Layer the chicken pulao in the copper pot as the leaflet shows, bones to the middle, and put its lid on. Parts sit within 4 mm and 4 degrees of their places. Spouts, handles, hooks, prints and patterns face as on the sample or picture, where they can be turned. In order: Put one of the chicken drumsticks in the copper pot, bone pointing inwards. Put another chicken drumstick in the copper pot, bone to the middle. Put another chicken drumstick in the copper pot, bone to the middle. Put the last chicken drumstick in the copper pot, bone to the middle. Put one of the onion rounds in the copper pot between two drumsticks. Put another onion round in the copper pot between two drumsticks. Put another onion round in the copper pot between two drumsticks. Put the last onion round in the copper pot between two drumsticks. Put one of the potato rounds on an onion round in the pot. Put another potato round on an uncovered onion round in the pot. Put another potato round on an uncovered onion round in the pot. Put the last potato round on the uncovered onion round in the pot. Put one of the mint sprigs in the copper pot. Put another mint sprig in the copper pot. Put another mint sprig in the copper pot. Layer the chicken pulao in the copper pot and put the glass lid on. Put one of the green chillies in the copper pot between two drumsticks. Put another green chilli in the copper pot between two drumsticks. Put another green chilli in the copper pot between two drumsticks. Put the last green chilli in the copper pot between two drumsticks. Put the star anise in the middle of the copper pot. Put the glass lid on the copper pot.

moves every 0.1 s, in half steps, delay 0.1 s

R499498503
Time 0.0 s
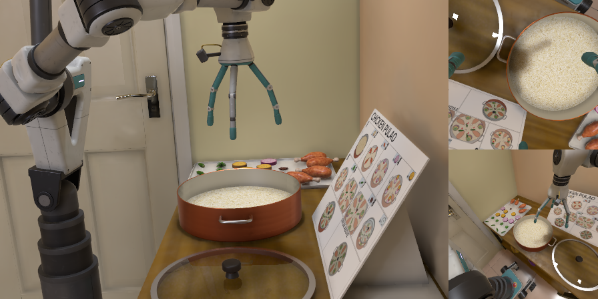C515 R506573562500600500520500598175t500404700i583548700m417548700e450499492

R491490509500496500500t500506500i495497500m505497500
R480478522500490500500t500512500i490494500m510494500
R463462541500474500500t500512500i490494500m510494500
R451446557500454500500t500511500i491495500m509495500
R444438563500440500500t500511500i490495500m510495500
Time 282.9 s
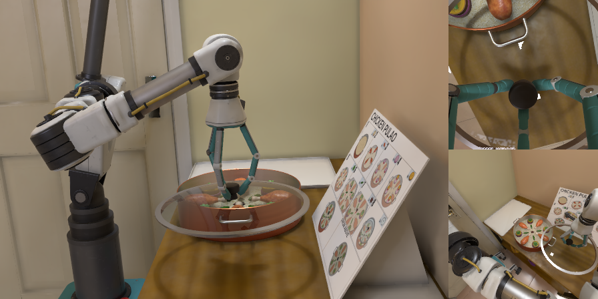C515 R498600530500600499561499420027t500479698i517510699m483510699e419562510

R506490625
R507492624
R506494625i479486491m521486491
R506496625
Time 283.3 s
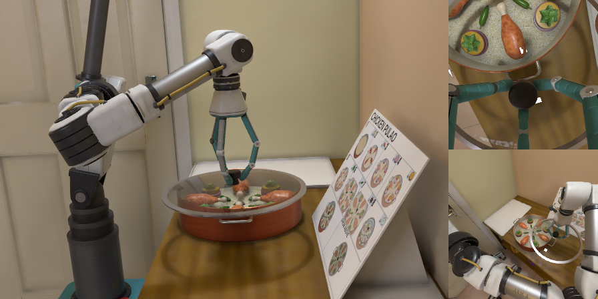C515 R500599551500600499561499420027t500479698i517510699m483510699e428561512

R506498625e564494520
R506498622
R506498618
R505502612
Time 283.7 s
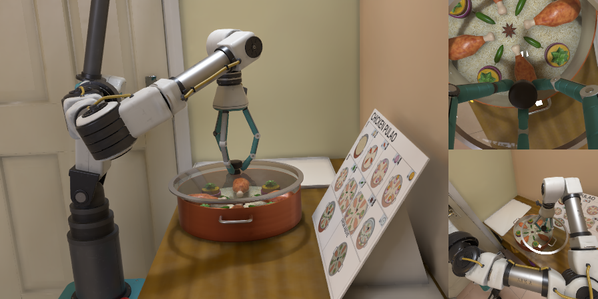C515 R501600572500600499561499420027t500479698i517509699m483510699e441560516

R504504598e559494529
R503504583e542482522
R501504564e531482519
R500504546e520490512
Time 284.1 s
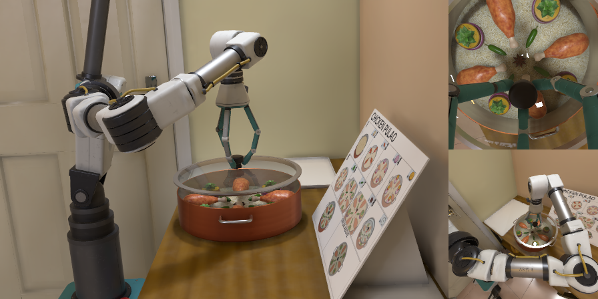C515 R502602587500600500561500421027t500479698i517509699m483510699e451557521

R499502528
hold
hold
hold
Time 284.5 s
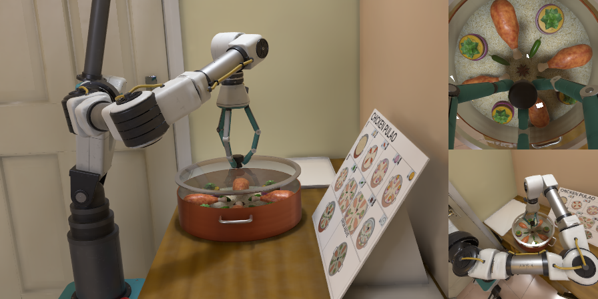C515 R503603591500600500561500421027t500479698i517509699m483510699e453557522

hold
R499502503
R499508503
R498516501
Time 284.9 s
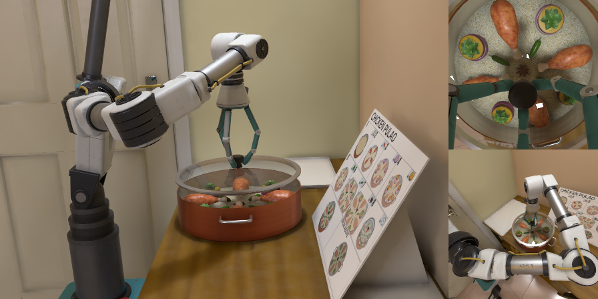C515 R503604591500600500561500421027t500479698i517509699m483510699e453557522

R498520501
R498522501
R498524501
R497520502
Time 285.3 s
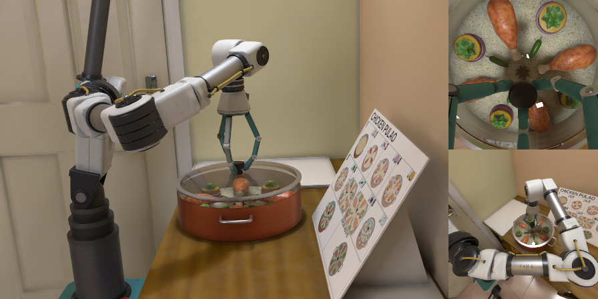C515 R503609590500600500561500420027t500479698i517509699m483510699e452559522

R497516502
R497510504
R499508503
R499506503
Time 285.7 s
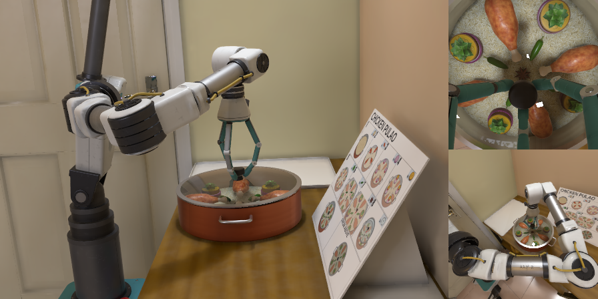C515 R503612590500600500561500421027t500479698i517509699m483510699e452560521

hold
R497500502
hold
hold
hold
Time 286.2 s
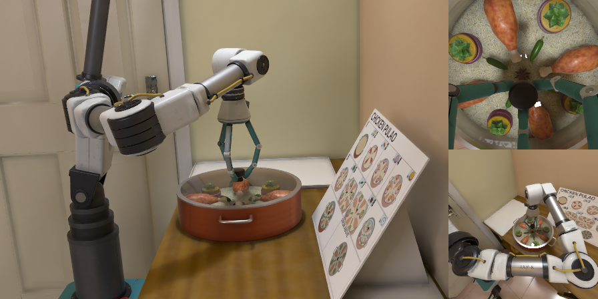C515 R503613590500600500561500420026t500479698i516509698m484509698e451561521

R499500503t500512497i484489494m515489495
R499498503t500504499i495496498m505496498
R499496503t500499500i501500500m499500500
Rt500499500i501501500m499501500
R498492501t500498500i502501500m499501500
R497490502t500498500i502501500m498501500
R497478502t500494500i506504500m494504500
R497464504t500490500i510506500m490506500
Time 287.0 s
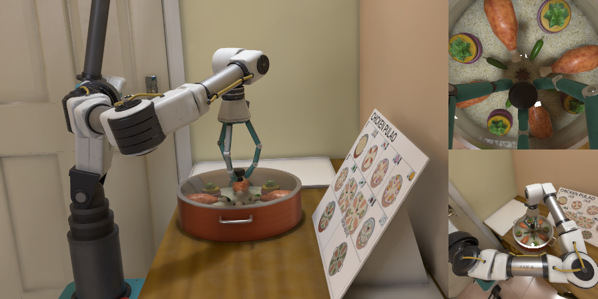C515 R503612590500600500561500421033t500476698i520511699m481511699e452560521

R497444504t500493501i510506500m490506500
R496428505i504503500m496502500e507470508
R490414508i500500501m500500501e501452506
R485410511e493440504
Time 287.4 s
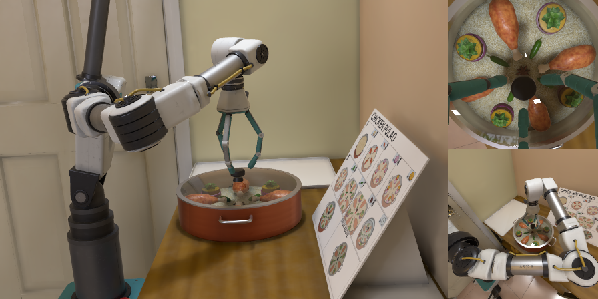C515 R502603591500600500561500421054t500467699i529517699m471517699e453555522

R479420512i499499500e492440507
R477438513e489458501
R481460511e494476501
R487476510
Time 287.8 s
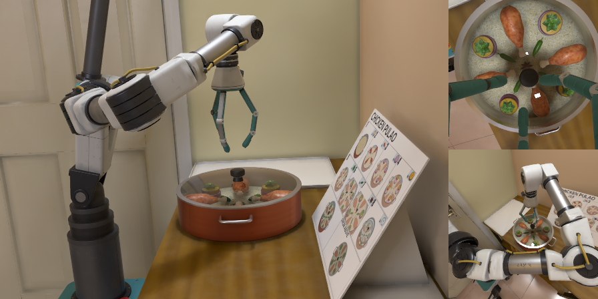C515 R499590592500600500561500420052t500468699i528516699m472516700e452546523

hold
hold
hold
hold
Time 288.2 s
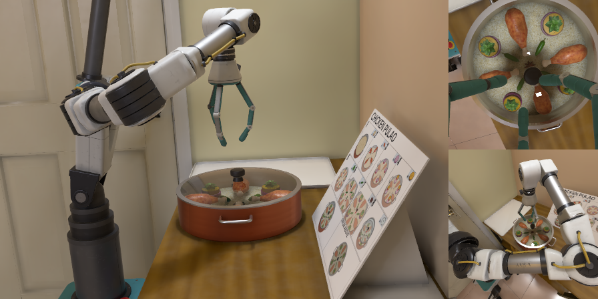C515 R498588593500600500561500421052t500468699i528516699m472516700e452546524

hold
hold
hold
hold
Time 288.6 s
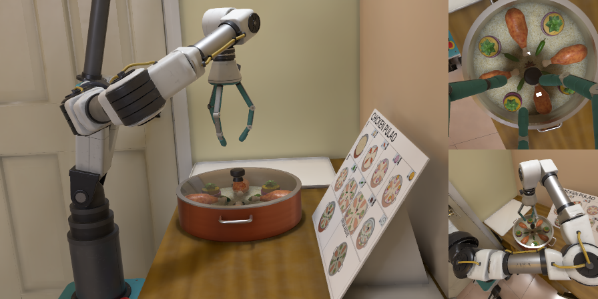C515 R498588593500600500561500421052t500468699i528516699m472516700e452546524

hold
hold
hold
hold
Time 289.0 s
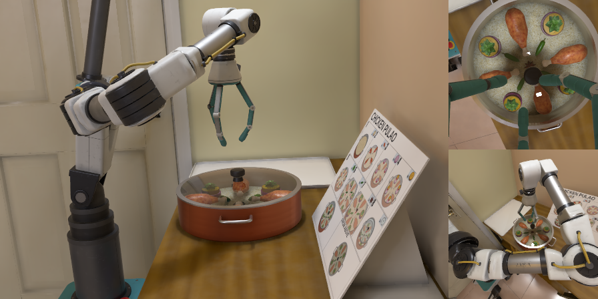C515 R498588593500600500561500421052t500468699i528516699m472516700e452546524

done
